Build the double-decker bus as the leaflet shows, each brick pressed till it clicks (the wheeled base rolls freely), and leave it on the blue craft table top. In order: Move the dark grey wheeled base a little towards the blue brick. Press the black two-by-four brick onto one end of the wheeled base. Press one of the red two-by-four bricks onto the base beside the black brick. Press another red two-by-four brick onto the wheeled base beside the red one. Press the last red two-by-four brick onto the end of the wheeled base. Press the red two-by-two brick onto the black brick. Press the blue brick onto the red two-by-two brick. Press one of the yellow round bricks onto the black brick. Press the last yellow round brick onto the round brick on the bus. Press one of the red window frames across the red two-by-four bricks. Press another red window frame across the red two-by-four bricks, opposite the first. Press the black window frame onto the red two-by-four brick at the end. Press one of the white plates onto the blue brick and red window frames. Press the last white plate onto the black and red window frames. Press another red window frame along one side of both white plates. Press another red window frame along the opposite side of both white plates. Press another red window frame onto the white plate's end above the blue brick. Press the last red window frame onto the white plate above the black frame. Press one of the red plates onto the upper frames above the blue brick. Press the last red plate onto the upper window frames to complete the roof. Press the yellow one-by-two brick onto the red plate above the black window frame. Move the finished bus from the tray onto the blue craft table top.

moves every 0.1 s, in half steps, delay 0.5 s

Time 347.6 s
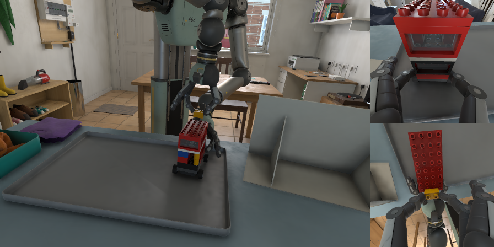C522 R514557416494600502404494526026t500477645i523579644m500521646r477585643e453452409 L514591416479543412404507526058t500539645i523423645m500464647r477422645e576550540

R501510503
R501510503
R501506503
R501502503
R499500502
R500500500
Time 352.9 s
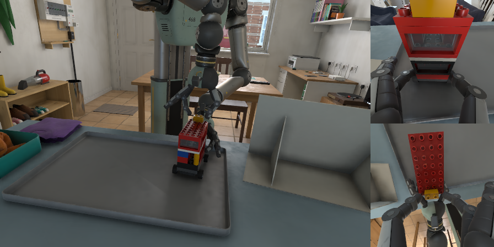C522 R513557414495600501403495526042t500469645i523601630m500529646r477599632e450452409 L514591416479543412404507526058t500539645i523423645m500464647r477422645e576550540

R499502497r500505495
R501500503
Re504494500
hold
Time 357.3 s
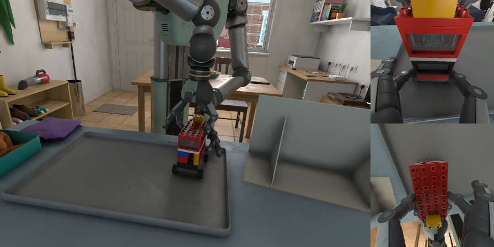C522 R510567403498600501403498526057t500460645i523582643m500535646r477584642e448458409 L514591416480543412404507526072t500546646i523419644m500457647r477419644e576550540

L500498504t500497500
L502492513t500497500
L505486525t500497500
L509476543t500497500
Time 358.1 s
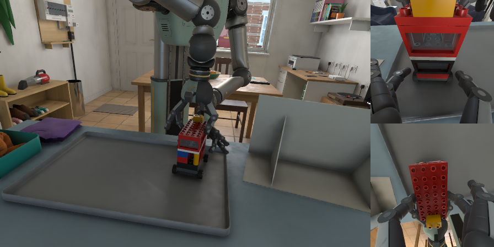C522 R510567403498600501403498526057t500460645i523578645m500535646r477578645e448458409 L515590418480543412404507526093t500558645i523397629m500448647r477398630e577550543

R511468479 L512442558
R515462463 L513440557
R520460449 L513438557
R525464439 L512440554
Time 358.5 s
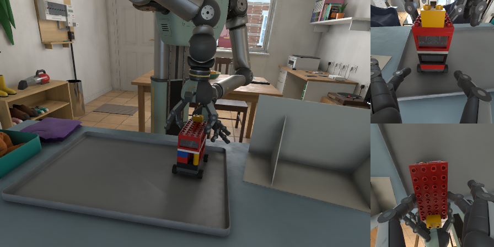C522 R510566403498600501403498526057t500461645i523578645m500536647r477578645e447457409 L517582430479543412404507526090t500555645i523398629m500448647r477398629e584550553

R527472431 L510442553e517492532
R528478425 L510450546e516492525
R528484426 L507464533
R529488427 L504480518
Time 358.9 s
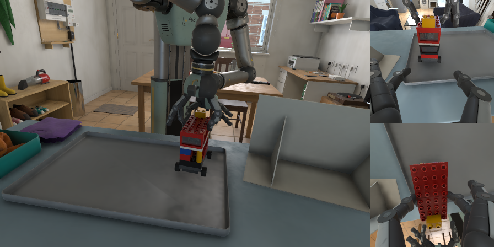C522 R512560396498600501403498526057t500461645i523578645m500536647r477578645e450454409 L520570442480543412404507526090t500555645i523398629m500448647r477398629e590548562

R528490425
R527492428 L499498502
R524494438
R518494453
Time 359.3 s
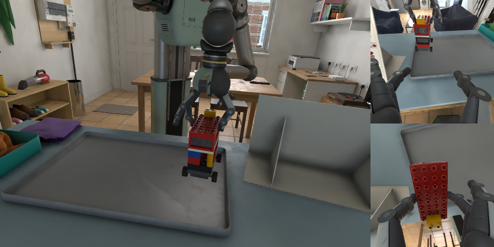C522 R518555380498600501403498526057t500461645i523578645m500536647r477578645e460453409 L522559452479543412404507526090t500555645i523398629m500448647r477398629e592546569

R512494468
R506496485
R503496495
hold
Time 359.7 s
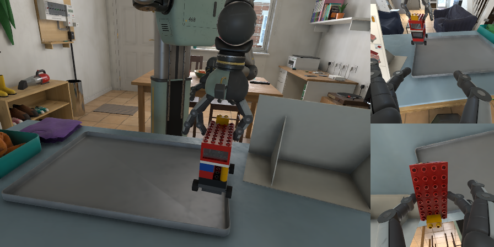C522 R525554362498600501403498526057t500461645i523578645m500536647r477578645e475455410 L523557453480543412404507526090t500555645i523398629m500448647r477398629e592546569

hold
hold
hold
R498496504
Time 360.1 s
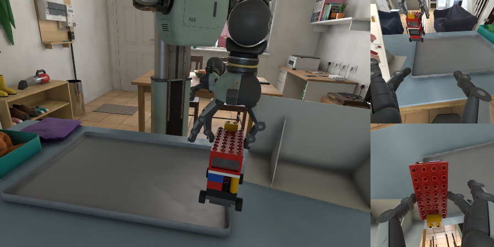C522 R527553357498600500403498526057t500461645i523578645m500536647r477578645e481457411 L523557454480543412404507526090t500555645i523398629m500448647r477398629e592546569

hold
hold
hold
hold
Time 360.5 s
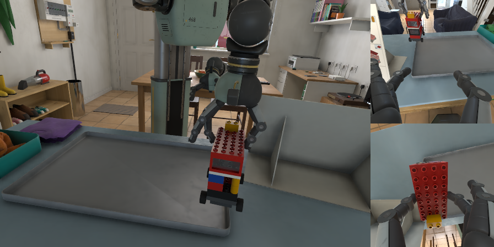C522 R527554357498600500403498526057t500461645i523578645m500536647r477578645e481458411 L523557453480543412404507526090t500555645i523398629m500448647r477398629e592546569

R498496504
hold
hold
R500496504501500498500 B501501500
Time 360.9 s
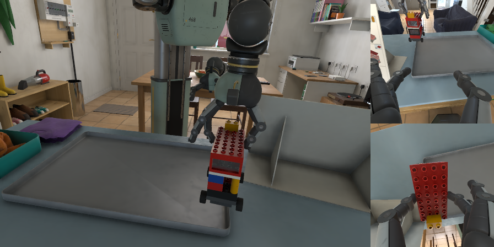C522 R527554357498600500403498526057t500461645i523578645m500536647r477578645e481457411 L523557453480543412404507526090t500555645i523398629m500448647r477398629e592546569

B502502500
B503504500
B504505500
B505506500
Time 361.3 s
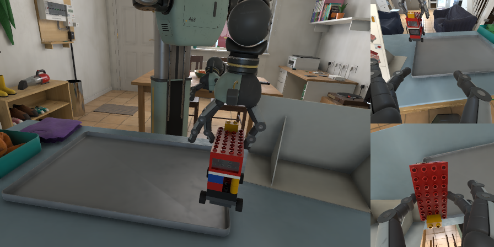C522 R527554357498600500403498526057t500461645i523578645m500536647r477578645e481457411 L523557453480543412404507526090t500555645i523398629m500448647r477398629e592546569

B505506500
B506507500
B506507500
B507508500
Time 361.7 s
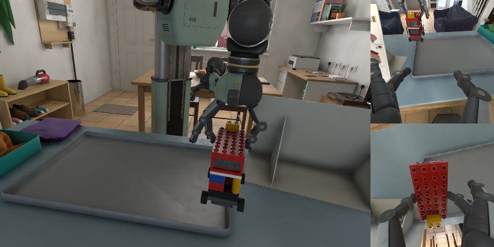C522 R528554357499600501403499526057t500461645i523578645m500536647r477578645e482458411 L524557453480543412404507526090t500555645i523398629m500448647r477398629e594546569

B507508500
B507508500
B506507500
B506507500
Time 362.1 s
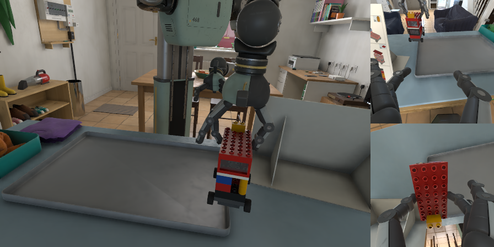C522 R532554357499600501403498526057t500461645i523578645m500536647r477578645e486457410 L528557453480543412404507526090t500555645i523398629m500448647r477398629e598546568

B505507500
B505506500
B504505500
B503504500
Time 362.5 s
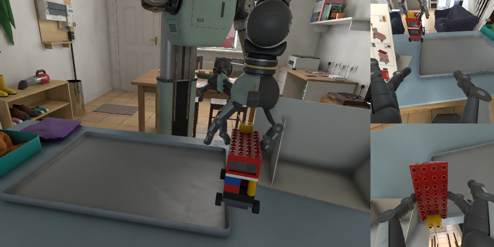C522 R536554356498600501403498526057t500461645i523578645m500536647r477578645e491457410 L532557452480543412404507526090t500555645i523398629m500448647r477398629e602546568

B502503500
hold
B501500500
B501501500
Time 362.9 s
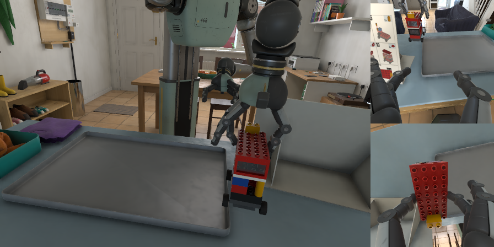C522 R540553356498600501403498526057t500461645i523578645m500536647r477578645e494457409 L536557452480543412404507526090t500555645i523398629m500448647r477398629e606546567

B502502500
B503503500
B504504500
B504506500
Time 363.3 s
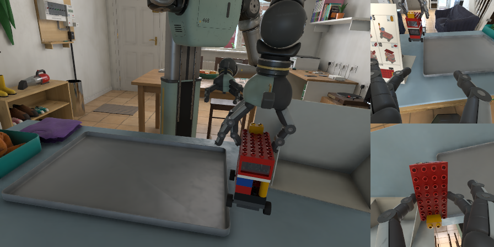C522 R541554356498600501403498526057t500461645i523578645m500536647r477578645e495457409 L537557452480543412404507526090t500555645i523398629m500448647r477398629e607546567

B505507500
B506507500
B507507500
B506507500
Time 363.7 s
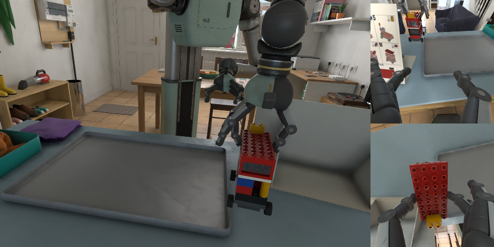C522 R542553355499600501403498526057t500461645i523578645m500536647r477578645e497458409 L538557451480543412404507526090t500555645i523398629m500448647r477398629e608546567

B506508500
B507508500
B507508500
B506507500
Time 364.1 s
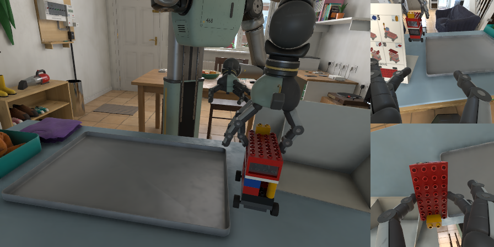C522 R547553355499600501403498526057t500461645i523578645m500536647r477578645e501457408 L543557451480543412404507526090t500555645i523398629m500448647r477398629e612546567

B505506500
B504505500
B504505500
B503504500
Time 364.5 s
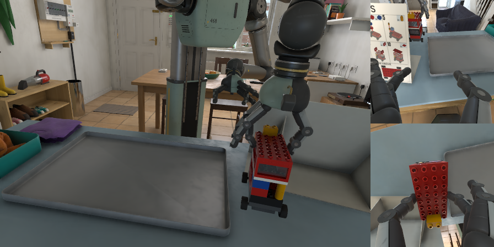C522 R550553354499600501403498526057t500461645i523578645m500536647r477578645e505457408 L546557451480543412404507526090t500555645i523398629m500448647r477398629e617546566

hold
B501501500
hold
B502502500
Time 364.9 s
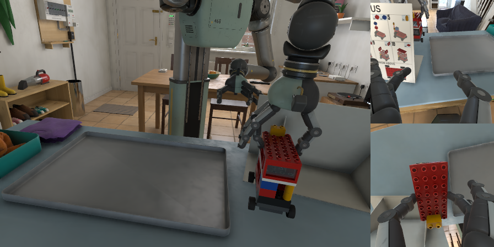C522 R554554354498600501403498526057t500461645i523578645m500536647r477578645e508457408 L550557450480543412404507526090t500555645i523398629m500448647r477398629e620546566

B503503500
B504505500
B505506500
B506507500
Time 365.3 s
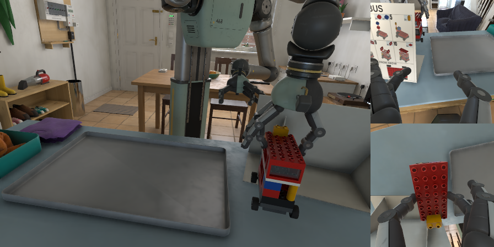C522 R555553354498600501403498526057t500461645i523578645m500536647r477578645e509457407 L551557450480543412404507526090t500555645i523398629m500448647r477398629e621546566

B507508500
B506508500
B506507500
Rt500518497m500471492 B505506500
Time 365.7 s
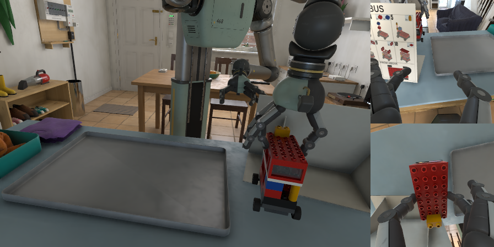C522 R557554353499600501403498526057t500461645i523578645m500536647r477578645e511458407 L553557450480543412404507526090t500555645i523398629m500448647r477398629e623546565

B504505500
B503504500
B502502500
hold
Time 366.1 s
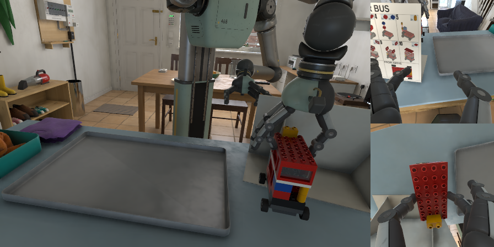C522 R561554353498600501403498526057t500461645i523578645m500536647r477578645e516458407 L557557449480543412404507526090t500555645i523398629m500448647r477398629e627546565

hold
hold
hold
hold
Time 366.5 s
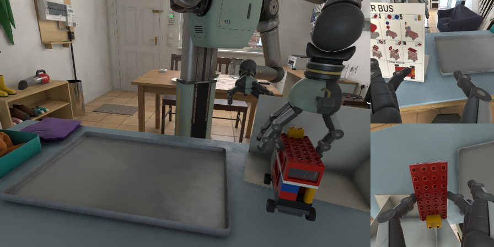C522 R564554353498600501403498526057t500460645i523578645m500535647r477578645e518457406 L560557449480543412404507526090t500555645i523398629m500448647r477398629e629546565

hold
hold
hold
hold
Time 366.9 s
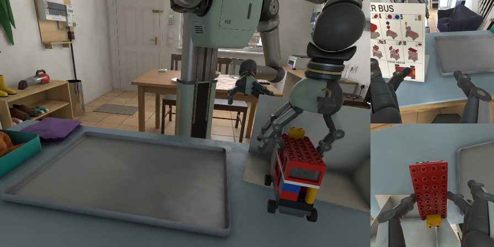C522 R564553352499600501403498526057t500460645i523578645m500535647r477578645e518457406 L560557449480543412404507526090t500555645i523398629m500448647r477398629e629546565

hold
hold
hold
hold
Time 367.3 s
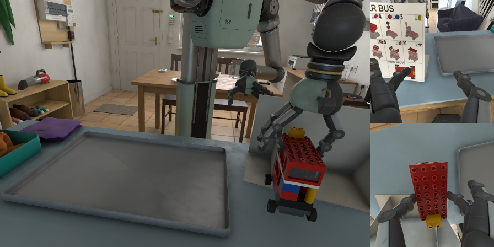C522 R564554353498600501403498526057t500460645i523578645m500535647r477578645e518457406 L560557449480543412404507526090t500555645i523398629m500448647r477398629e629546564

hold
hold
R500510504
R498524504497500501500
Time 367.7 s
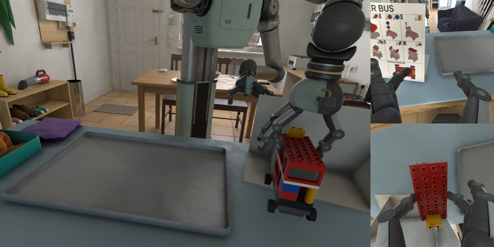C522 R564554353499600501403498526057t500460645i523578645m500535647r477578645e518457406 L560557449480543412404507526090t500555645i523398629m500448647r477398629e629546564

R498534504
R500534504
R501534503497500501500
R498532504
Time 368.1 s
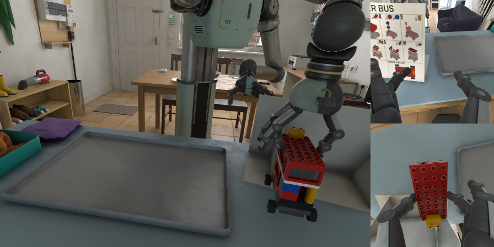C522 R564554352499600501403498526057t500460645i523578645m500535647r477578645e518458406 L560557449480543412404507526090t500555645i523398629m500448647r477398629e629546564

R498522504
R498512504499500502500
R501506503
R501506503497500501500t500514498m500479495
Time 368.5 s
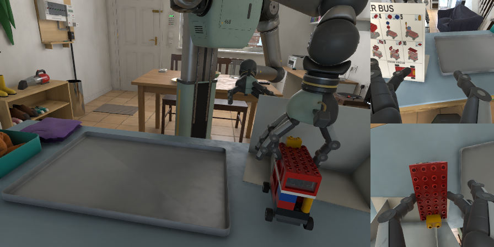C522 R564562353498600500403498526057t500460645i523578645m500535647r477578645e519463406 L560557449480543412404507526090t500555645i523398629m500448647r477398629e629546564

Rt500505500m500493499
Rt500499500m500501500
hold
R500498504t500499500
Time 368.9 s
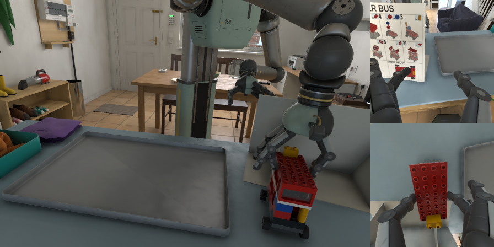C522 R563567353497600499403497526057t500460645i523578645m500535647r477578645e520465406 L560557449480543412404507526090t500555645i523398629m500448647r477398629e629546564

Rm500501500
Rt500497500m500503500
Rt500493500i500508496m500509500r500508496
Rt500488500i500514493m500511500r500514493
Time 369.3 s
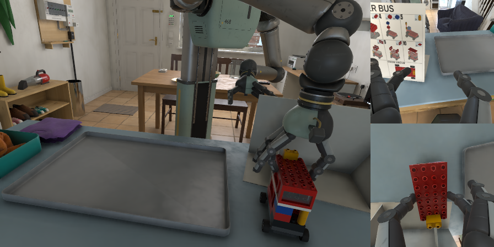C522 R564568352497600498403498526061t500458645i523578645m500537647r477578645e520466406 L560557449480543412404507526090t500555645i523398629m500448647r477398629e629546564

Rt500490500i500514492r500514492
R498496504t500496500i500513491r500513491
R498486504i500512491r500512491
R499474502t500502500
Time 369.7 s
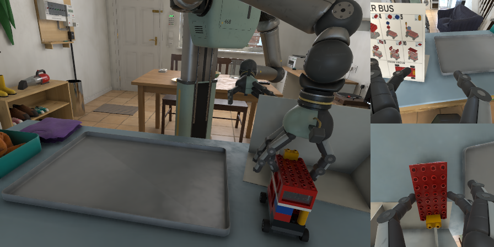C522 R564568353497600498403497526065t500457645i523578645m500539647r477578645e520466406 L560557449480543412404507526090t500555645i523398629m500448647r477398629e629546564

R499456502i500506495r500506495
R497442505
R494430508
R485424512i500501499r500501499
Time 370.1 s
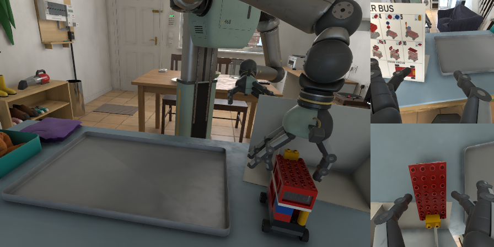C522 R564567353497600498403497526083t500447645i523594636m500548647r477594636e519465406 L560557449480543412404507526090t500555645i523398629m500448647r477398629e629546564

R475426516
R466434523
R458442528
R456450529
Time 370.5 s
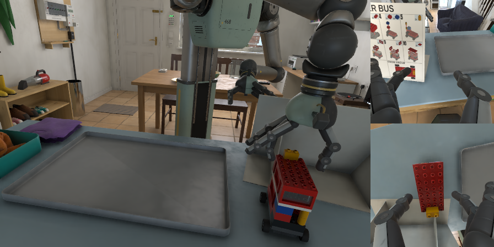C522 R563558353497600497403498526082t500449645i523602630m500549647r477601630e516458406 L560557449480543412404507526090t500555645i523398629m500448647r477398629e629546564

R461460527
R471472521
R485484512
hold
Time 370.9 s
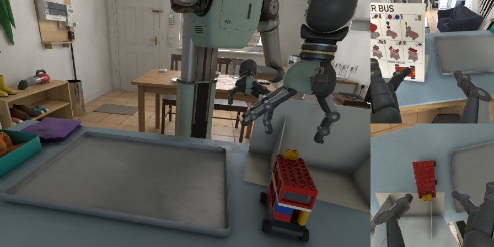C522 R558543356497600497403498526082t500449645i523602629m500549647r477602629e504448406 L560557449479543412404507526090t500555645i523398629m500448647r477398629e630546564

hold
hold
hold
hold
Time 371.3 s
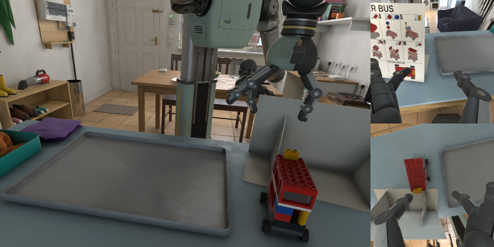C522 R550535361497600497403498526082t500449645i523602629m500549647r477602629e495444406 L560557449480543412404507526090t500555645i523398629m500448647r477398629e630546564

hold
hold
hold
hold
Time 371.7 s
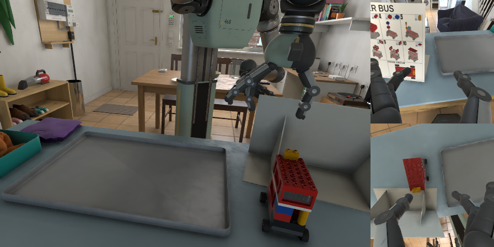C522 R550535361497600498403497526082t500449645i523602629m500549647r477602629e495444406 L560557449480543412404507526090t500555645i523398629m500448647r477398629e630546564

hold
hold
hold
hold
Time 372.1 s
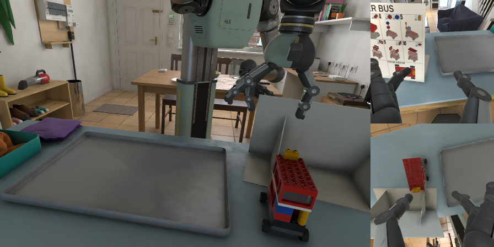C522 R550535361497600498403497526082t500449645i523602629m500549647r477602629e496444406 L560557449480543412404507526090t500555645i523398629m500448647r477398629e629546564

hold
hold
hold
hold
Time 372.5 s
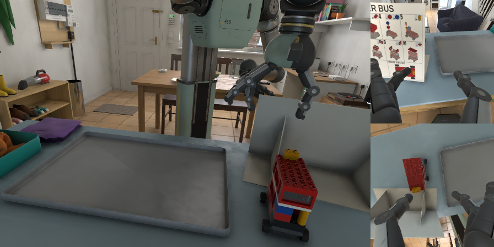C522 R550535361497600498403497526082t500449645i523602629m500549647r477602629e496444406 L560557449480543412404507526090t500555645i523398629m500448647r477398629e629546564

done
